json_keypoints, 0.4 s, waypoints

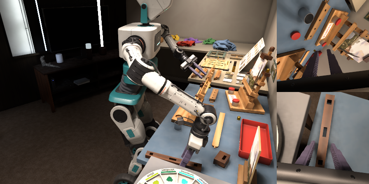R 367 -525 14, -26 2 -96, 9 100 0, 52. L 445 218 148, 77 -45 -46, 64 52 56, 28. Base. Camera 353 -1219 669, -24 87 -43, 97 26 -1
{"right": {"points": [398.2, -527.4, 129.5, 363.6, -560.8, 13.8, 370.0, -489.0, 13.6]}, "left": {"points": [353.4, 272.2, 202.7, 460.6, 230.7, 161.0, 430.0, 206.0, 134.2]}, "base": [0.0, 0.0, 0.000]}

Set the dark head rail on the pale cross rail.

{"right": {"points": [398.2, -527.1, 123.3, 365.6, -540.7, 7.5, 368.4, -508.7, 7.4]}, "left": {"points": [353.5, 272.4, 202.5, 460.8, 230.8, 160.8, 430.2, 206.1, 134.0]}}
